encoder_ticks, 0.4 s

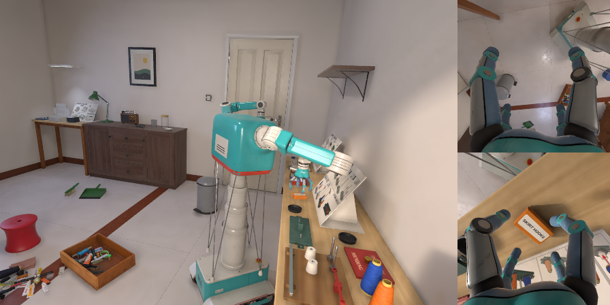R joints 54 64 -69 138 69 -86 107, 287 -233 838, -1 0 -100, 93 -38 -1, 96, tips 0 -55 123, 42 0 123, 0 55 123, -42 0 123. L joints 64 94 -42 122 -72 98 -42, 349 381 1057, 0 0 -100, 0 -100 0, 126, tips 0 73 123, 73 0 123, 0 -73 123, -73 0 123. Torso joints 426. Base. Camera -631 -1262 1373, 39 89 -25, 92 -39 5
2658,2771,1264,3620,2833,1068,3267,96,0,-55,123,42,0,123,0,55,123,-42,0,123,2771,3118,1571,3439,1232,3166,1565,126,0,73,123,73,0,123,0,-73,123,-73,0,123,426,0,0,2048

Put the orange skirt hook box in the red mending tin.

2621,2745,1233,3583,2769,1090,3254,96,0,-55,123,42,0,123,0,55,123,-42,0,123,2770,3119,1571,3440,1232,3165,1565,126,0,73,123,73,0,123,0,-73,123,-73,0,123,426,0,0,2048
